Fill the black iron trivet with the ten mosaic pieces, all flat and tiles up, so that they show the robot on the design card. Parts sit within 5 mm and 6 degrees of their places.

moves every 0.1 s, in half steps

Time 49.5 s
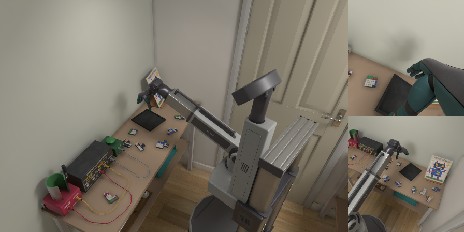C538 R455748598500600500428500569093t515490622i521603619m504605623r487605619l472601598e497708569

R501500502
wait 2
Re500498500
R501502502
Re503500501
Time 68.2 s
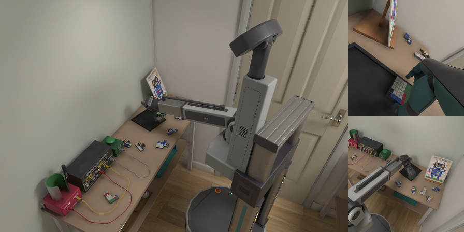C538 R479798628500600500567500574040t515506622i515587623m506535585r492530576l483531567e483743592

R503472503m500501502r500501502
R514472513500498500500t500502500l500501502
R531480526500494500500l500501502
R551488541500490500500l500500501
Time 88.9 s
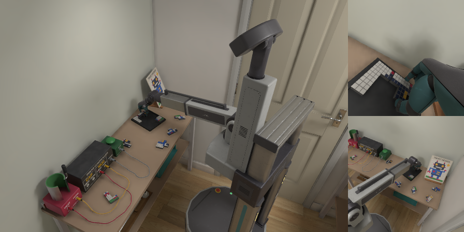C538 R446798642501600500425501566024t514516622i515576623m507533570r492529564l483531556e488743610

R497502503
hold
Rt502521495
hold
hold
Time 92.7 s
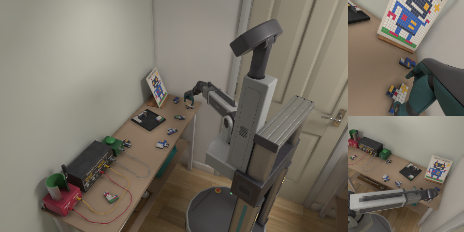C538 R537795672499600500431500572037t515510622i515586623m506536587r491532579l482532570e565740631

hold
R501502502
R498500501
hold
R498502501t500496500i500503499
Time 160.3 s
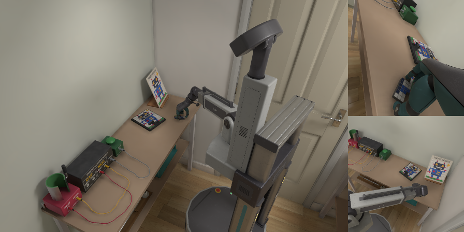C538 R520801634500600500403500474035t515510622i515584623m506536587r492531578l482532570e555745622

Rt500509500i500490500
Rt500509500
Rt500507500i500494500
Rt501501500i501492500m500499499r500500499
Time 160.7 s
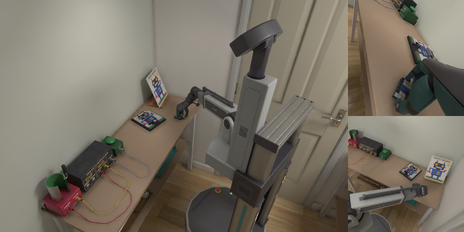C538 R520801634500600500403500474026t515516622i515579623m506536587r492531578l482532570e555745622

Rt501509498i501483499m500498496r500499496l501499497
Rt502516496i503476497l502499496
R501494502t501519496i502479497m500498496r500499496
R501482502t502525494i503476495m500498496r500499496l502500496
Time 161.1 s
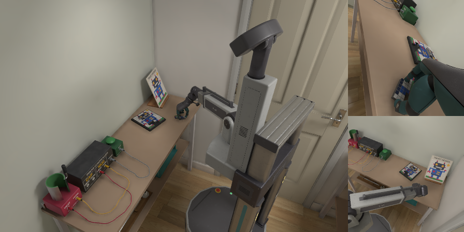C538 R521801634500600500403500474025t515514622i516575623m506534583r492530575l483531567e555745622

R494468501500504500500m500498496r500499496l501499496
R484456498500516500500m501499496r500499496
R472458497500530500500t502523495m501499496r500499496l501499496
R460470493500544500500m500499496r500499496
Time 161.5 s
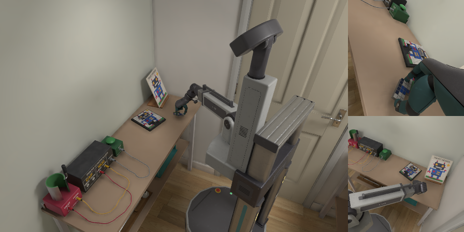C538 R516792633500600500401500490024t515515622i516575623m507532578r492529570l484530561e553738618

R451486493500554500500m500499496r500499496l501500497
R444496492500560500500m500499496r500499496
R441500491500564500500
R441500491503566501500m500500497r500500496l500501499
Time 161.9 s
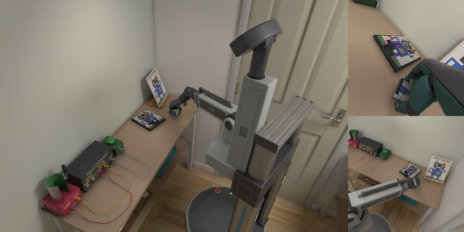C538 R505791631501600499406501534023t515514622i516575623m507531573r492528567l484530559e546736606

R443500490503566501500
R446500486501566502500
R447502484501566502500m500501498r499500497l500500499
R449502483502564499500
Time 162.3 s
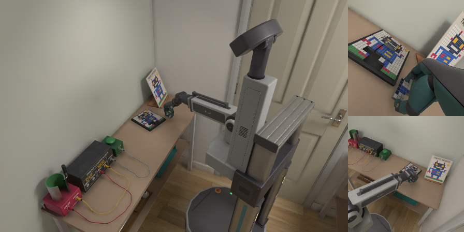C538 R494791628500600499433500574024t515514622i516575623m507532571r492528565l483531557e533736593

R451500482502564499500
R453500481500566500500
R453500481501568502500
R453500481500566500500
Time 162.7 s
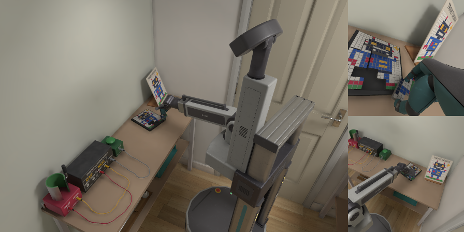C538 R484791623500600500474500597024t515514622i516575623m507532570r492528564l483531556e516736584

R453500481500566500500
R453500481500566500500
R453500481500564500500
R453500481500564500500
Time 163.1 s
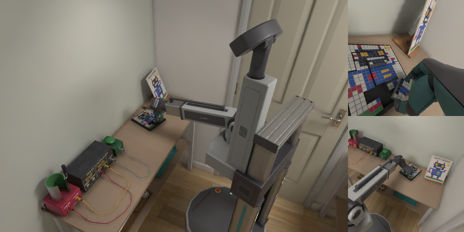C538 R473791619500600500522500598024t515514622i516575623m507532570r492528564l483531556e495737579

R453502483500564500500
R453504483497562499500
R461510486497552499500
R472516490498538501500
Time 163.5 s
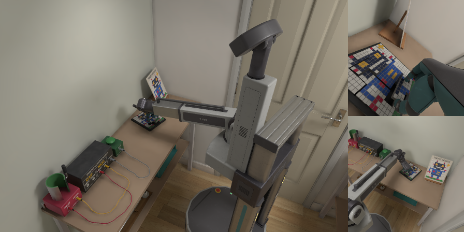C538 R465792615500600500559500580024t515514622i516575623m507532570r492528564l483531556e475738579

R484514494498524501500
hold
R501502502
hold
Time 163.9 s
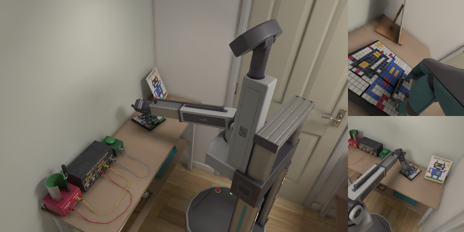C538 R463794615500600500565500576024t515514622i516575623m507532570r492528564l483531556e470739580

hold
hold
hold
R500500504
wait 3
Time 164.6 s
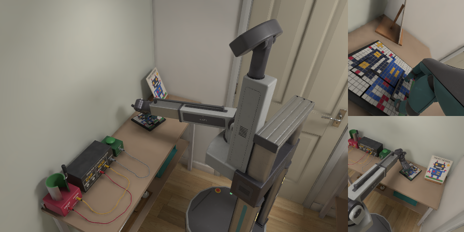C538 R463794615500600500565500576024t515514622i516575623m507532570r492528564l483531556e470739581

R502502504493504488500
R502506506483506477500
R501508506484504479500
R500508504487500486500
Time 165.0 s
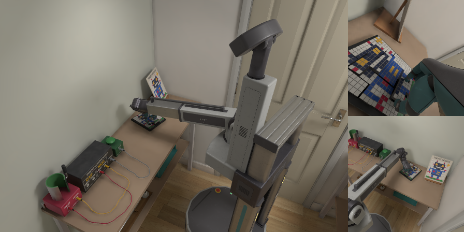C538 R464794615510599492567499574024t515514622i516575623m507532570r492528564l483531556e464741585

R500508504
R500508504
R499506503
R497502503
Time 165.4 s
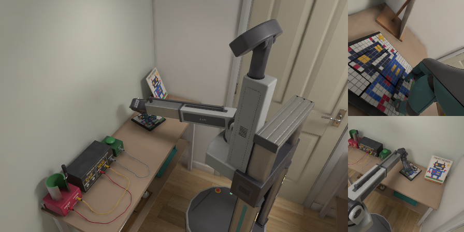C538 R464796616514598489567499574024t515514622i516575623m507532570r492528564l483531556e462742587

R497500503503500501500
R498500505
R500500504501500502500
hold
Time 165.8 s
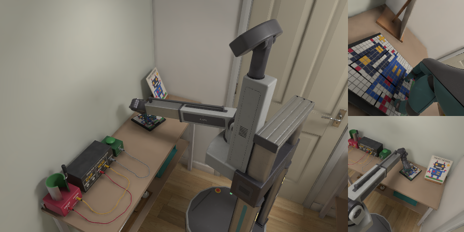C538 R463797616513599490567499574024t515514622i516575623m507532570r492528564l483531556e462742587

hold
R506500498509500511500
R508500494518500523500
R510498493523500529500
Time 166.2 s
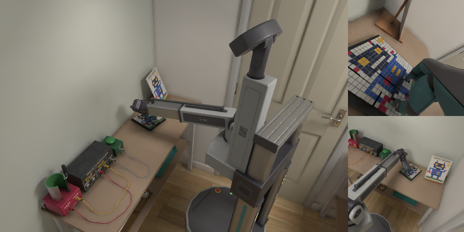C538 R463797616505600496567499574024t515514622i516575623m507532570r492528564l483530556e467742583

R510498493523500529500
R510500493523500529500t503523495r500501499
R508500494522500525500
R506500498513500516500
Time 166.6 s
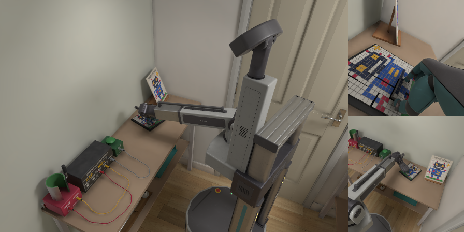C538 R465796615485598514567500574024t516514622i516574623m507532570r492529564l483531556e478743574

hold
hold
Rt502518496i501482497
Rt500506499i500494499
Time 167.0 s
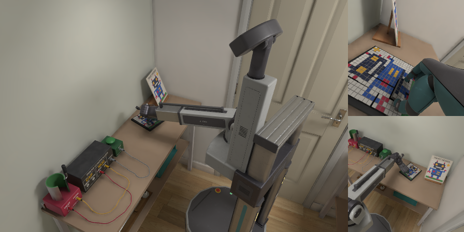C538 R465796615482597516567500574024t516514622i516575623m507532570r492529564l483531556e480743573

Rt500499500i500501500r500499500
Rr500499500
Rt500499500r500500499
Rt500499500i501500500r500501500
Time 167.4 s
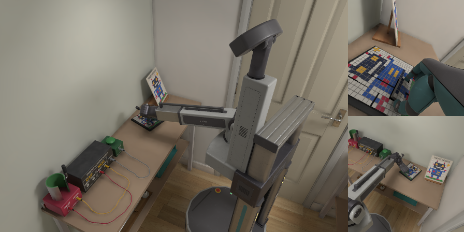C538 R465796614482597516567500574027t516513622i516577623m507532570r492528564l483530556e480743573

Rt500497500i500502500
Rt500493500i500509500m500501505r500500503l500500503
Ri499509500m500502509r499501507l500500508
Rt499498500i499506500r499501506l500500506
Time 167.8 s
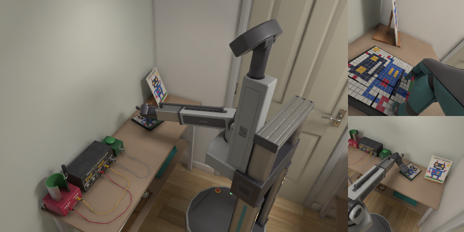C538 R465796614482597516567500574037t516507622i516584623m507533574r492529567l483530559e480743573

R499498503t499502500m499503509l500501509
R501486502m499502507r500501503
R501470502m499502507r500501503
R501450502498500496500m500501503r500501503l500502505
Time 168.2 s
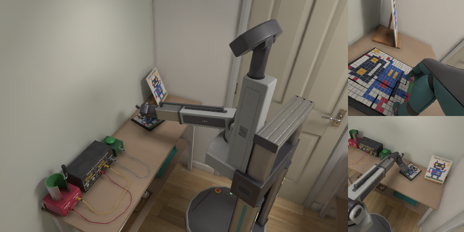C538 R465793614482597516567500574037t515509622i515586623m506536584r492531574l482531567e480741573

R500434504495500493500m500500502r500501503l500501502
R498418505491500489500m500500502l500501502
R498408505487500486500r500500502l500501502
R498406505484500483500
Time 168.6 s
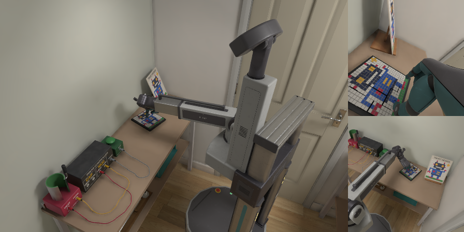C538 R465777615490599510567500574037t515509622i515586623m506536587r492531577l482532569e476726576

R498410505484502483500
R498430505488502488500
R499452503492500491500
R501476502
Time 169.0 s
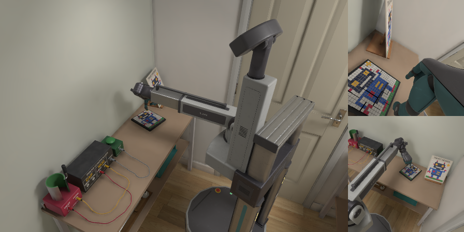C538 R464761615499600500567500574037t515509622i515586623m506536587r492531578l482533570e471712580

hold
hold
hold
hold
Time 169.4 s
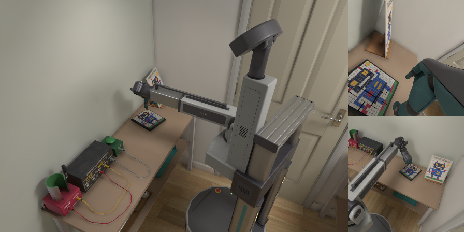C538 R465760615500600500567500574037t515509622i515586623m506536587r492531578l482533570e471711580

hold
hold
hold
hold
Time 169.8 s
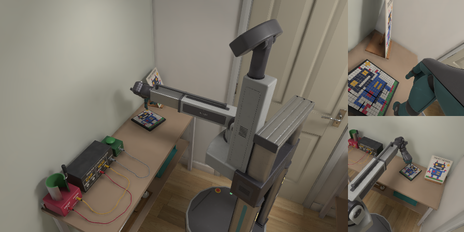C538 R465760615500600500567500574037t515509622i515586623m506536587r492531578l482533570e471711580

done
